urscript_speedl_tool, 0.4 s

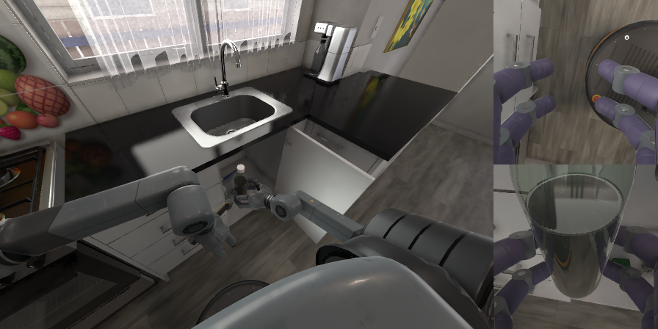R -29 661 459, -66 45 60, 67 0 74, 51, tips 22 -35 175, 22 35 175, -22 37 175, -22 -36 175. L -98 567 203, 5 99 16, 73 7 -68, 44, tips 22 32 176, 22 -32 176, -22 -31 176, -22 32 176. Camera 1371, 0 72 69, 100 0 0

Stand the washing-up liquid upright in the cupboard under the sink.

speedl(in_tool([-0.018, -0.001, 0.009, 0.00, 0.00, 0.00]), a=5) # right
rq_move(194) # right
set_thumb([0.000, 0.000, 0.000]) # right
set_index([0.000, 0.000, 0.000]) # right
set_middle([0.000, 0.000, 0.000]) # right
set_ring([0.000, 0.000, 0.000]) # right
speedl(in_tool([-0.004, 0.002, 0.020, 0.00, 0.00, 0.00]), a=5) # left
rq_move(180) # left
set_thumb([0.000, 0.000, 0.000]) # left
set_index([0.000, 0.000, 0.000]) # left
set_middle([0.000, 0.000, 0.000]) # left
set_ring([0.000, 0.000, 0.000]) # left
